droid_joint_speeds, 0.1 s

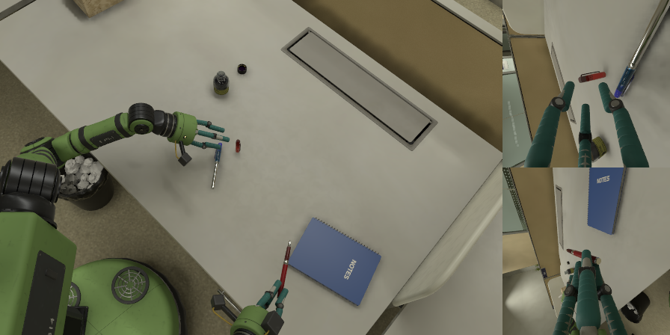R joints 65 35 -68 106 -120 42 -112, 564 36 169, 49 72 -50, 25 -66 -71, 14. L joints -28 32 40 123 -126 51 -70, 431 467 75, 86 4 -50, -41 -52 -75, 42. Torso joints 622. Camera 454 -104 1103, 5 42 -90, 100 -2 5

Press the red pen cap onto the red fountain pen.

[0.00, 0.00, 0.00, 0.00, 0.00, 0.00, 0.00, 0.91, -0.01, -0.01, 0.00, 0.01, 0.00, -0.01, 0.00, 0.59, 0.000]
